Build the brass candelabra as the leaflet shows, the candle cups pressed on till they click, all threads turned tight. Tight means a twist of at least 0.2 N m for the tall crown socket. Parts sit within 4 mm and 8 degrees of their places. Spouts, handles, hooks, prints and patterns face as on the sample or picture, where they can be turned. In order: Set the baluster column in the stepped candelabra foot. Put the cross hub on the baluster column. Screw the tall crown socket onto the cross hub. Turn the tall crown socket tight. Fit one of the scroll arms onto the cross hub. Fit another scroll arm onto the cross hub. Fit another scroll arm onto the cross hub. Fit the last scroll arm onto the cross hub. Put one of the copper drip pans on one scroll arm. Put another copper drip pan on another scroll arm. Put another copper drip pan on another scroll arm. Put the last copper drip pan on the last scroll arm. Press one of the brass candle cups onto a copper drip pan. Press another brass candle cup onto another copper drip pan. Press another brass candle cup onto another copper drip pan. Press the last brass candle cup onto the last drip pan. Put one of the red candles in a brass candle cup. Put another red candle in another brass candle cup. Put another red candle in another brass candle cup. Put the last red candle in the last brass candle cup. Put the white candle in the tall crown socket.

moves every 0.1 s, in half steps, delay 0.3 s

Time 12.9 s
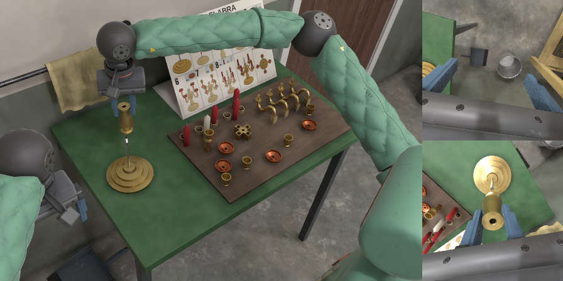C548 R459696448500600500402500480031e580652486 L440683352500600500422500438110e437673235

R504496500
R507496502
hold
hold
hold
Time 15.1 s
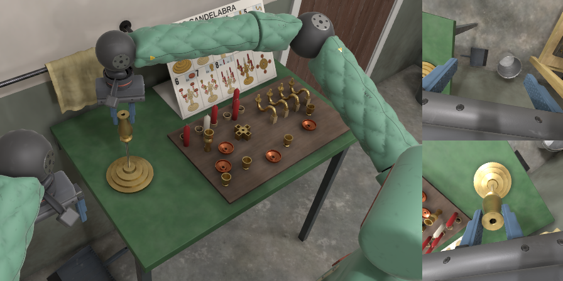C548 R459699443500600500402500480031e578653485 L440683352500600500422500438110e437673235

R504504499
R504504499
R502504499
R502504499
R504502499
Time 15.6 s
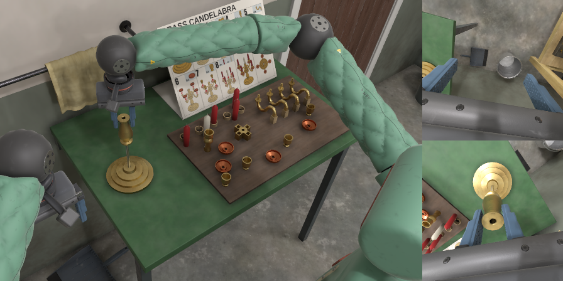C548 R459702443500600500402500480031e578654486 L440683352500600500422500438110e437673235

hold
hold
hold
hold
R503510501
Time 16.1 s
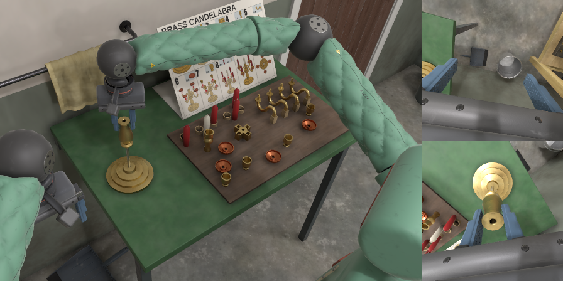C548 R459704443500600500402500480031e578655486 L440683352500600500422500438110e437673235

R503528501
R504544500e488526502
R504548499e488526502
R504552499
R502550499
R502550499501500502500
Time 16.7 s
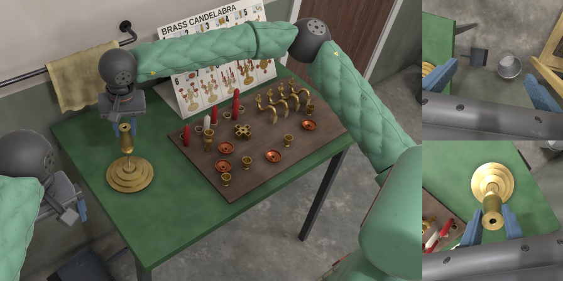C548 R459712443500600500402500480031e578658487 L440683352500600500422500438110e437673235

R502544499
R502536499
R504524499
R504508499
hold
